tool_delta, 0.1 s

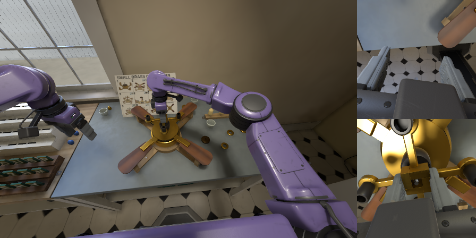R -80 461 426, 1 100 0, -11 0 99, 40. L -360 365 252, 0 100 0, 99 0 -17, 79. Base. Camera 675, 0 75 67, 100 0 0

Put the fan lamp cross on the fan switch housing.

R500499516500500500490 L500500500 B500500500
